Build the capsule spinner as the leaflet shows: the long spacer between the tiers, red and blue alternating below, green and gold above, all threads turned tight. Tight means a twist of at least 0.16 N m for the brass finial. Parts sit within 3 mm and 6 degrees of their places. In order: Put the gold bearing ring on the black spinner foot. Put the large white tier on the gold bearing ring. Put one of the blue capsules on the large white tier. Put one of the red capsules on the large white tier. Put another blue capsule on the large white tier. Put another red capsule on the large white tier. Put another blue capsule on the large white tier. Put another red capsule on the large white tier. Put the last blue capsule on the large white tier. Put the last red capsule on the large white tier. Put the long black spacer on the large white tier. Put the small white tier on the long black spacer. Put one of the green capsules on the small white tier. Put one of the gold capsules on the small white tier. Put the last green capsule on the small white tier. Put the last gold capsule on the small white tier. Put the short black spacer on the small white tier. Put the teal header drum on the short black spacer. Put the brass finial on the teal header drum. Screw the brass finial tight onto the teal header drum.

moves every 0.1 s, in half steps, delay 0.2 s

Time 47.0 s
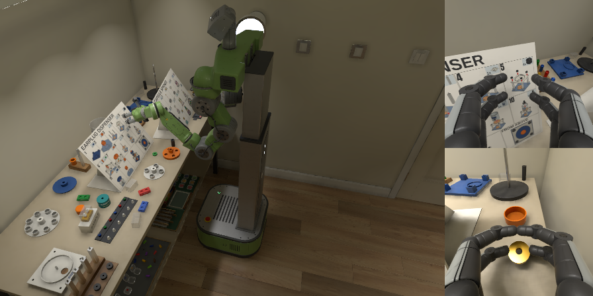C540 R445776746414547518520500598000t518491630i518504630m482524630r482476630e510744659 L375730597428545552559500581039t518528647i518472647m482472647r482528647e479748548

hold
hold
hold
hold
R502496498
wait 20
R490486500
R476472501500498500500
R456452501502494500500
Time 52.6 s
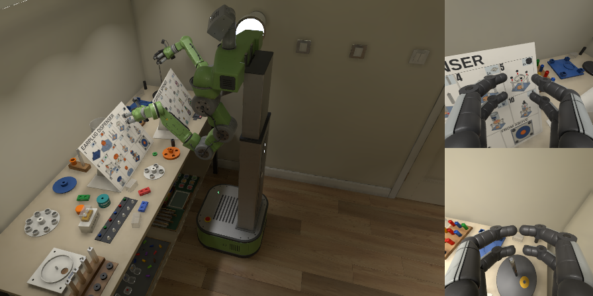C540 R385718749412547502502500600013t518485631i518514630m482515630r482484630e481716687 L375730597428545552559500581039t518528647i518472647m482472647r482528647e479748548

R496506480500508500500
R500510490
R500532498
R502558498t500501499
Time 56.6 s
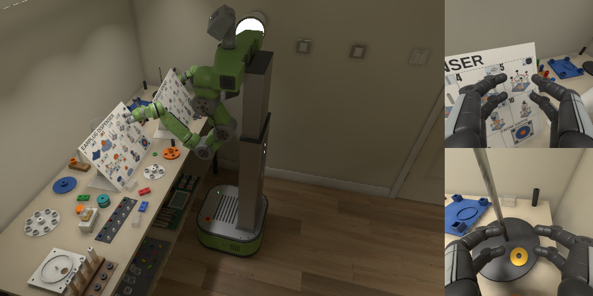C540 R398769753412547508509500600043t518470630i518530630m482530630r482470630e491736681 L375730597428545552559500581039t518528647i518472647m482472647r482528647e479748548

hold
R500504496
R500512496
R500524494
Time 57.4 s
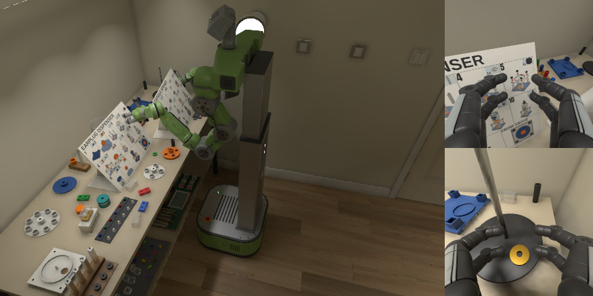C540 R398775753412547508509500600043t518470630i518530630m482530630r482470630e490738680 L375730597428545552559500581039t518528647i518472647m482472647r482528647e479748548

R502510498
hold
hold
Rt500503500i500497500m500498500r500502500
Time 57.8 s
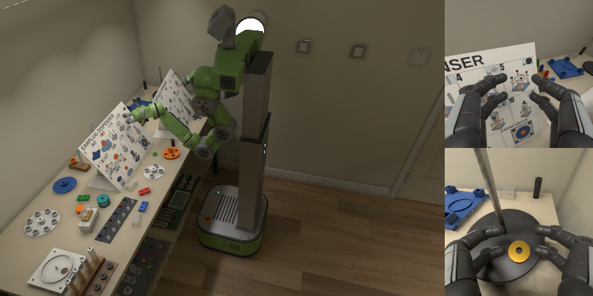C540 R398778753412547509510500600043t518470630i518530630m482530630r482470630e490738681 L375730597428545552559500581039t518528647i518472647m482472647r482528647e479748548

Rt500505500i500495500m500495500r500505500
Rt500505500
Ri500495500m500495500
Rt500502500i500495500m500496500r500505500
Ri500495500m500496500
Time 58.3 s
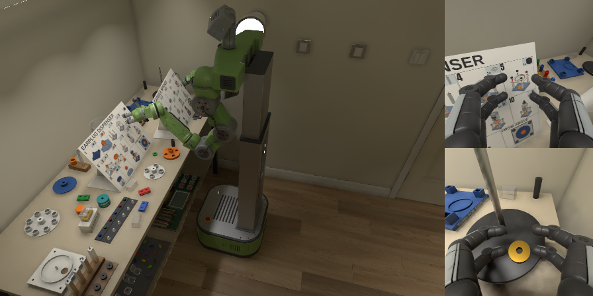C540 R398778753412547509510500600034t518475631i518526630m482526630r482473630e490738681 L375730597428545552559500581039t518528647i518472647m482472647r482528647e479748548

Rt500502500i500495500m500496500r500505500
Rt500503500i500495500m500501500r500499500
Rt500503500i500495500m500501500r500499500
Rt500503500i500495500
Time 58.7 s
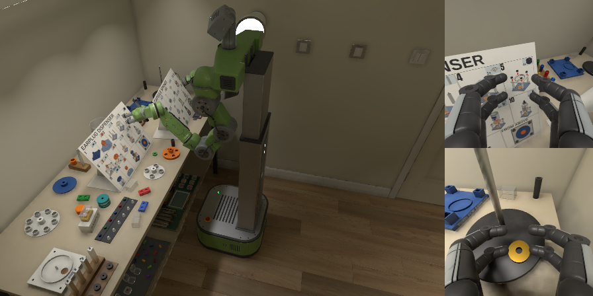C540 R398778753412547509510500600027t518477631i518520630m482524631r482476630e490738681 L375730597428545552559500581039t518528647i518472647m482472647r482528647e479748548

Rt500503500i500495500
Rt500503500i500495500
Rt500503500i500495500
Rt500503500i500495500
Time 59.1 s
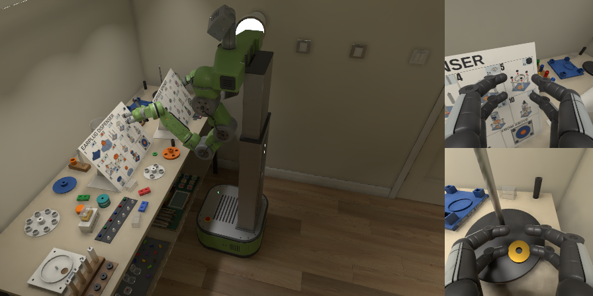C540 R398778753412547509510500600017t518481631i518514630m482525630r482475630e490738681 L375730597428545552559500581039t518528647i518472647m482472647r482528647e479748548

Ri500495500
Rt500503500i500495500
Ri500495500
Rt500503500i500496500
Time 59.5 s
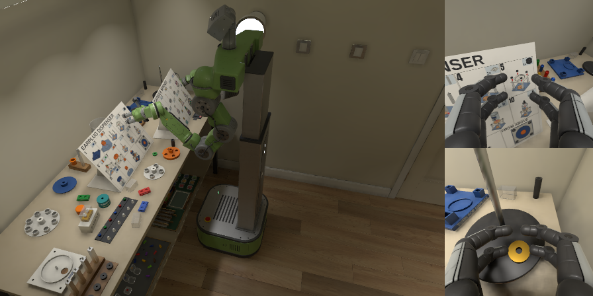C540 R398778753412547509510500600009t518484631i518509631m482525630r482475630e490738681 L375730597428545552559500581039t518528647i518472647m482472647r482528647e479748548

hold
Rt500503500
hold
Rt500503500
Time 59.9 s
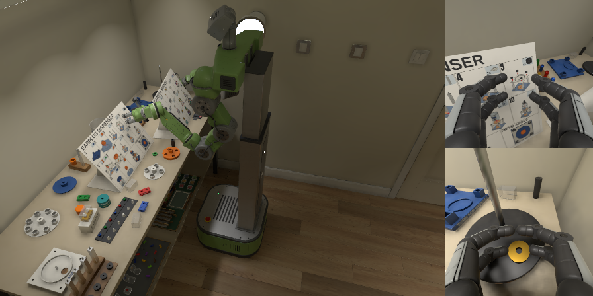C540 R398778753412547509510500600001t518488631i518504630m482525630r482475630e490738681 L375730597428545552559500581039t518528647i518472647m482472647r482528647e479748548

hold
Rt500503500
hold
Rt500503500
hold
Rt500503500
Rt500503499
Rt500503499
Rt500499499i500498499m500499500r500501500
Rt500500498i500496497m500497499r500503499
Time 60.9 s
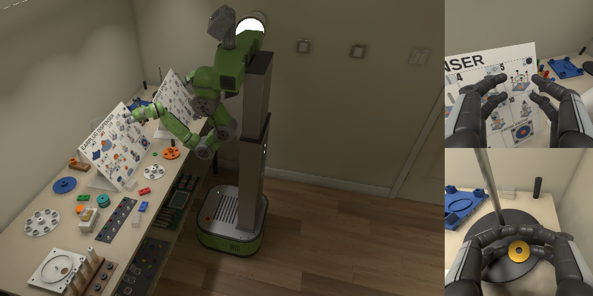C540 R398778753412547509510500600000t518492631i518505630m482524630r482475630e490738681 L375730597428545552559500581039t518528647i518472647m482472647r482528647e479748548

hold
Ri500496498
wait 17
Ri500498499
hold
R502498496t500501499
R502496496
R502488498
R502478498
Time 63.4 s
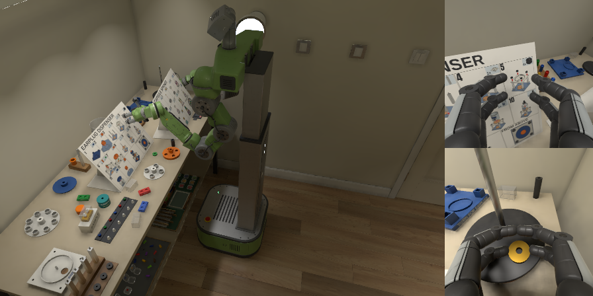C540 R398778752412547508510500600000t518491630i518504630m482524630r482476630e490739680 L375730597428545552559500581039t518528647i518472647m482472647r482528647e479748548

R502468500
R502470498
R500478498
R500488498
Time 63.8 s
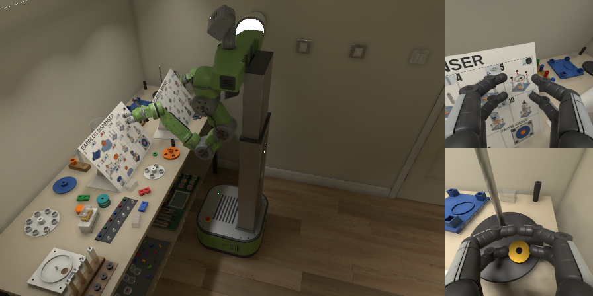C540 R398773753412547509510500600000t518491630i518504630m482524630r482476630e491738680 L375730597428545552559500581039t518528647i518472647m482472647r482528647e479748548

hold
hold
hold
hold
hold
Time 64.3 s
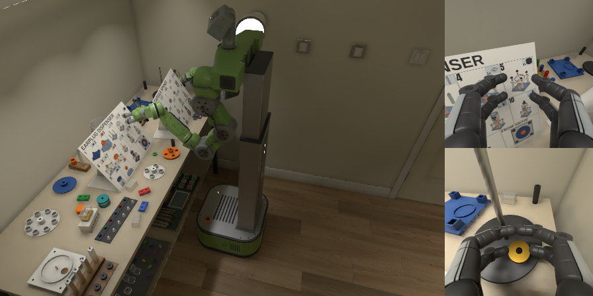C540 R398772753412547508510500600000t518491630i518504630m482524630r482476630e491737680 L375730597428545552559500581039t518528647i518472647m482472647r482528647e479748548

hold
Rt500502499
hold
hold
hold
hold
hold
hold
hold
hold
Rt500501499
hold
hold
hold
hold
hold
hold
Rt500502499
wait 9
R504482496500498502500
R508464496
R516438496500496500500
R520420496500494500500
R522406495500494500500
R520404494500494500500
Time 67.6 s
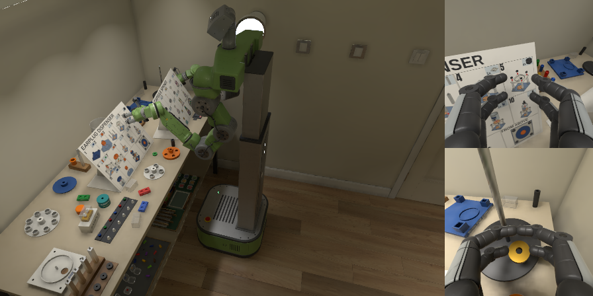C540 R400763752412546507508500600000t518491630i518504630m482524630r482476630e492735680 L375730597428545552559500581039t518528647i518472647m482472647r482528647e479748548

R514402492500492500500
R504406490500492500500
R492404486500492500500t500501499
R480408482500490500500
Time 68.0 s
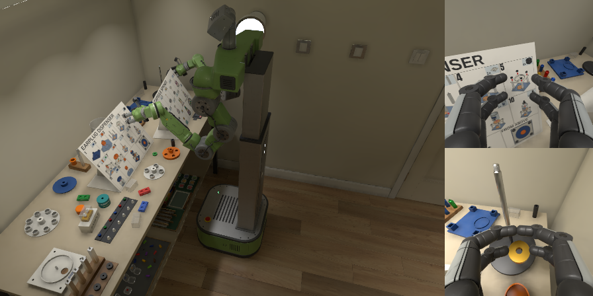C540 R403744751411546503503500600000t518491630i518504630m482524630r482476630e492729682 L375730597428545552559500581039t518528647i518472647m482472647r482528647e479748548

R476408481500490500500
R476416481500490500500
R482432484500492500500
R488454490500494500500
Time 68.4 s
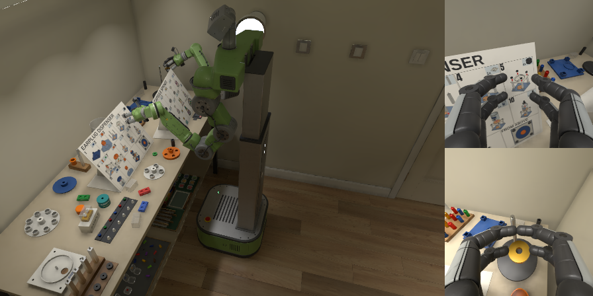C540 R399726748412547498497500600000t518491630i518504630m482524630r482476630e488720685 L375730597428545552559500581039t518528647i518472647m482472647r482528647e479748548

R496474494
R498486494t500502500
hold
Rt500502499
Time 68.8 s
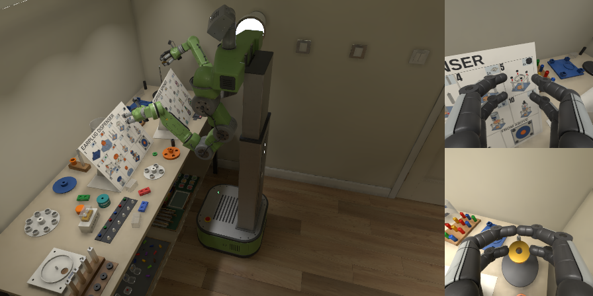C540 R396718746412547494494500600000t518491630i518504630m482524630r482476630e487717687 L375730597428545552559500581039t518528647i518472647m482472647r482528647e479748548

R502498498
hold
hold
hold
hold
Rt500501499
hold
hold
hold
hold
hold
hold
hold
hold
Rt500502499
hold
hold
hold
hold
hold
hold
hold
hold
Rt500501499
hold
hold
hold
hold
Rt500502499
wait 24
R490498496
R476500497
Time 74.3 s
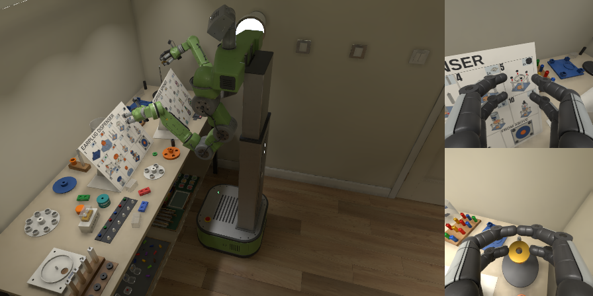C540 R396718746412547494494500600000t518491630i518504630m482524630r482476630e487717687 L375730597428545552559500581039t518528647i518472647m482472647r482528647e479748548

R464504495
R460506495
R468506495
R482506496
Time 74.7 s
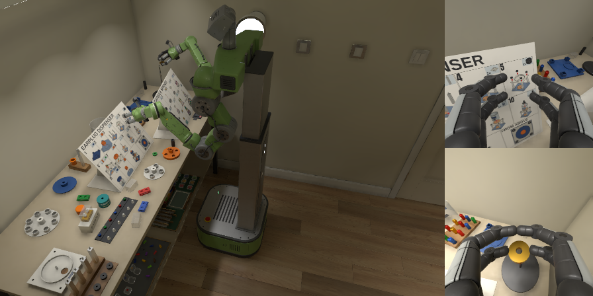C540 R391719746412547494494500600000t518491630i518504630m482524630r482476630e483716688 L375730597428545552559500581039t518528647i518472647m482472647r482528647e479748548

R496510496t500501499
R502516496
R502526498
R502540498
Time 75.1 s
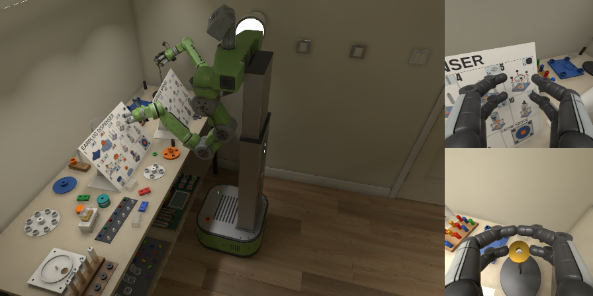C540 R387721746412547494494500600000t518491630i518504630m482524630r482476630e482717688 L375730597428545552559500581039t518528647i518472647m482472647r482528647e479748548

R502558498
R502574498
R502582498
R502586498
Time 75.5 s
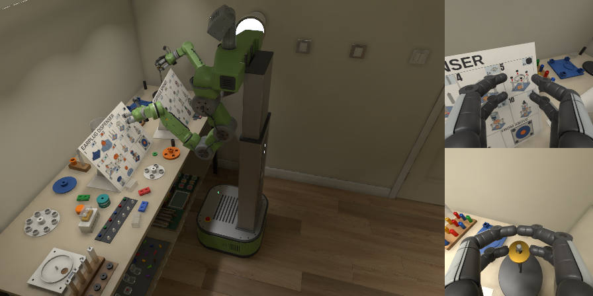C540 R387731746412547494494500600000t518491630i518504630m482524630r482476630e483722686 L375730597428545552559500581039t518528647i518472647m482472647r482528647e479748548

R502586498t500502500
R502586498
R502588496
R502586496t500502499
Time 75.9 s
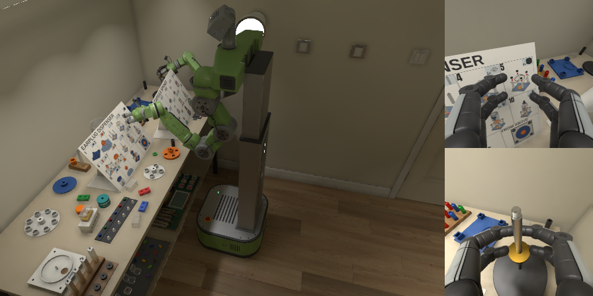C540 R387749746412547494493500600000t518491630i518504630m482524630r482476630e484728685 L375730597428545552559500581039t518528647i518472647m482472647r482528647e479748548

R502586498
R500580498
R502566498
R502548498t500501499
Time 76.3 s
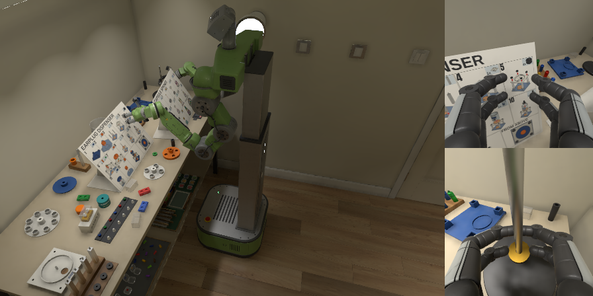C540 R387768746412546494493500600000t518491631i518504630m482524630r482476630e484733685 L375730597428545552559500581039t518528647i518472647m482472647r482528647e479748548

R502528498
R502512498
R502502498t500496500i500505500m500499500r500501500
Rt500486501i500517501m500503500r500497500
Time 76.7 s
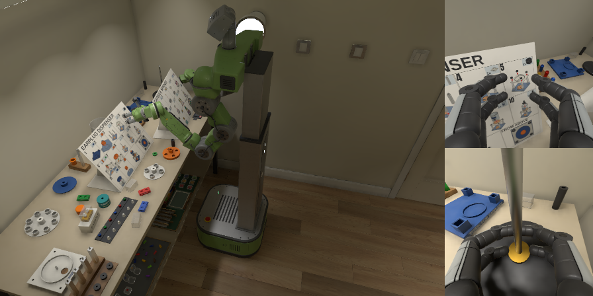C540 R387777746412546494494500600000t518491630i518504630m482524630r482476630e484735685 L375730597428545552559500581039t518528647i518472647m482472647r482528647e479748548

Rt500480502i500523501m500506501r500495501
Rt500483500i500522500r500494501
hold
Rr500498500
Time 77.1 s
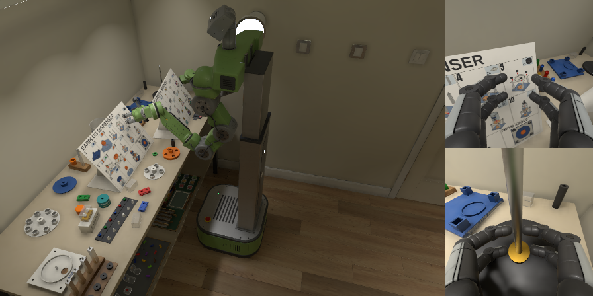C540 R387778746412546494494500600028t518476632i518520631m482527630r482473630e484735685 L375730597428545552559500581039t518528647i518472647m482472647r482528647e479748548

Ri500502500
hold
hold
R504494498
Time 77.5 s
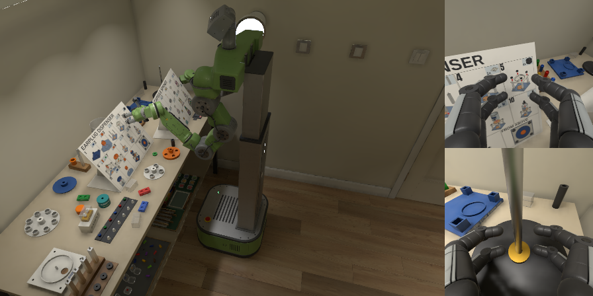C540 R387778746412547494494500600044t518470631i518530631m482530631r482470631e484735685 L375730597428545552559500581039t518528647i518472647m482472647r482528647e479748548

R512488498
R526480499
R540474501
R550470501
R552470501
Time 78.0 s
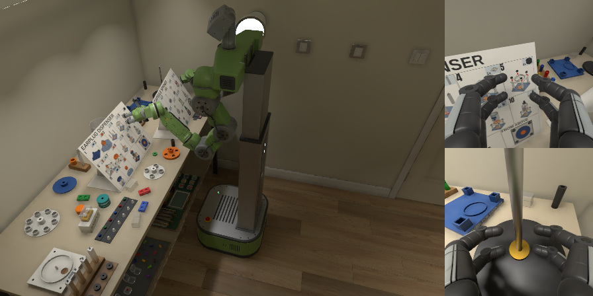C540 R390775746412547495494500600044t518470631i518530631m482530631r482470631e487735684 L375730597428545552559500581039t518528647i518472647m482472647r482528647e479748548

R542476501
R528484499
R514492498
hold
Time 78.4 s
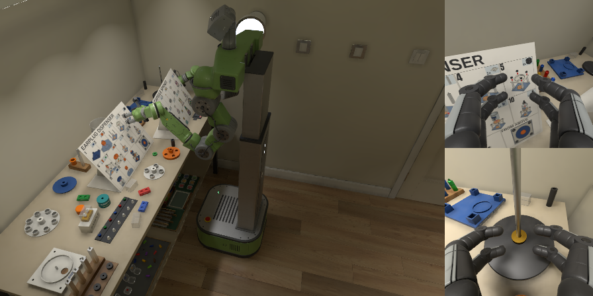C540 R400770746412547495494500600044t518470631i518530631m482530631r482470631e491736681 L375730597428545552559500581039t518528647i518472647m482472647r482528647e479748548

hold
hold
Rt500496505i500505505m500505505r500495505
Rt500485513i500519514m500519514r500481514
Rt500469516i500534516m500534516r500466516
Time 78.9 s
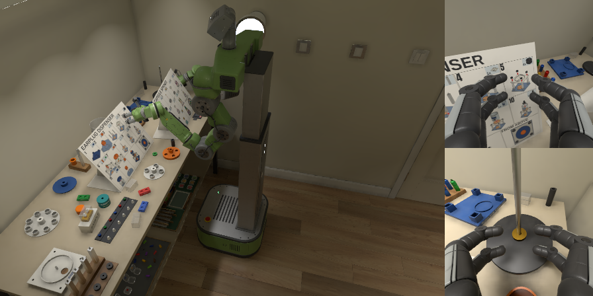C540 R401770746412547494494500600044t518470631i518530631m482530631r482470631e492736681 L375730597428545552559500581039t518528647i518472647m482472647r482528647e479748548

Rt500465511i500537510m500537510r500463510
Rt500473504r500475503
Rt500485499i500512499m500512499r500488499
Ri500504500r500496500
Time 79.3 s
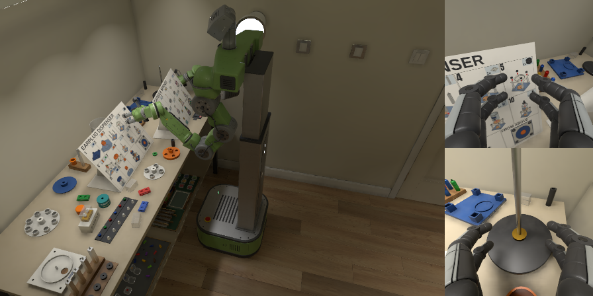C540 R401770746412547494494500600114t518436648i518567647m482567647r482433647e492736681 L375730597428545552559500581039t518528647i518472647m482472647r482528647e479748548

hold
R500494498t500499500m500501500 L502496498
R498482498 L502482498
R494464498t500504500i500497500m500497500r500503500 L502466498
R488438496500502500500t500510500i500491500m500490500r500509500 L502458496
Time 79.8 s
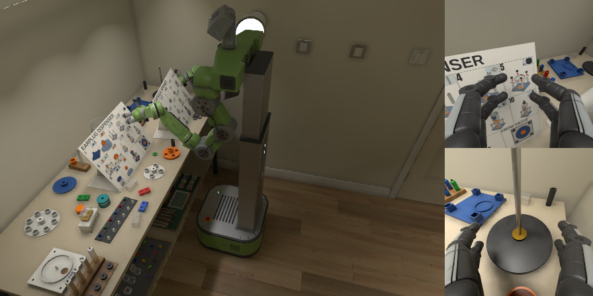C540 R401769746412547494494500600126t518426646i518574647m482574646r482426647e491736681 L375729597428545552559500581039t518528647i518472647m482472647r482528647e479748548

R482414496500504500500t500512500i500488500m500488500r500512500 L500460496
R480400496t500510500i500489500m500489500r500511500 L500474496
R478398497500502500500t500507500i500489500m500489500r500511500
R478398497500502500500t500506500i500489500m500488500r500511500 L502498498
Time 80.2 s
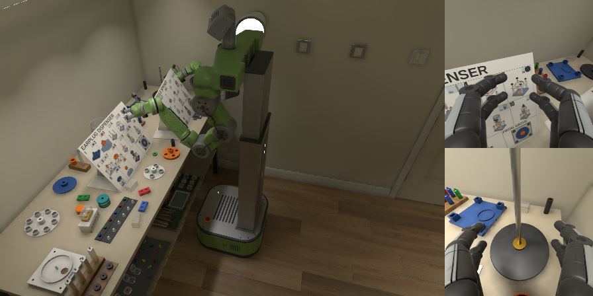C540 R398756746412547496496500600111t518437647i518564647m482563647r482436647e490731682 L375721597428545552559500581039t518528647i518472647m482472647r482528647e475745549

R478398497500504502500t500505500i500489500m500488500r500511500
R480398496t500506500i500489500m500489500r500511500
R480398494500502500500t500507500i500489500m500488500r500511500
R480398494500502500500t500508500i500489500m500488500r500511500
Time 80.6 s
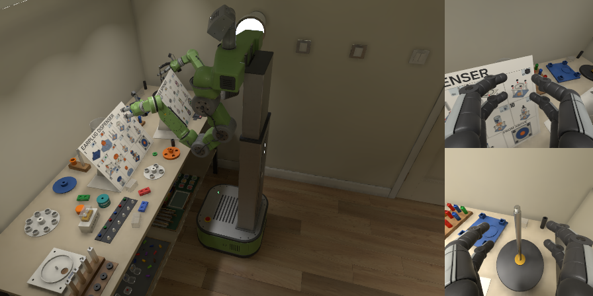C540 R393735746411546498498500600090t518444647i518551647m482550647r482449647e487724684 L375721597428545552559500581039t518528647i518472647m482472647r482528647e475745549

R482402492t500508500i500489500m500488500r500511500
R487418474t500509500i500488500m500488500r500512500
R495438452t500509500i500489500m500495500r500511500
R504462426502498500500t500508500i500495500m500495500r500505500e505514464 Le498498500
